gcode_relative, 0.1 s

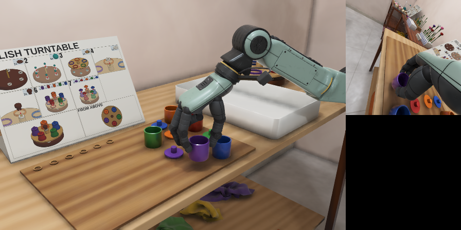R 349 504 878, 0 0 -100, 51 86 0, 43, tips 19 25 148, 31 87 150, 8 88 150, -14 50 69. Base. Camera -123 1044 1245, 67 -64 -38, -69 -72 -1

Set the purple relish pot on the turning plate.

G91 G1 X1.1 Y-2.4 Z2.4 A0.0 B0.0 C0.0 S28.5
M100 (ring) 0.0 1.3 -1.1
